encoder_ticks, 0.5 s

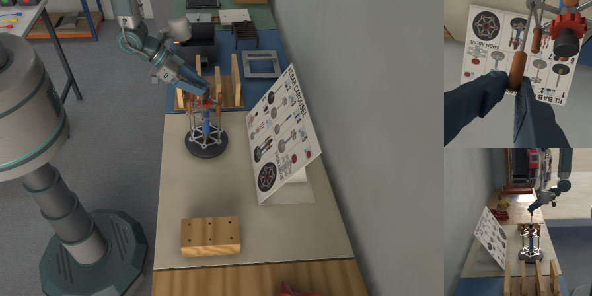R joints 9 53 127 21 -50 1, 583 -159 317, 66 -39 -64, 52 85 2, 14. Torso joints 531. Base. Camera 281 -894 944, 29 59 -75, 90 -44 1
2152,2645,3491,2292,1484,2062,14,531,0,0,2048

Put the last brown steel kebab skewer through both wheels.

2153,2753,3441,2275,1431,2089,0,531,0,0,2048
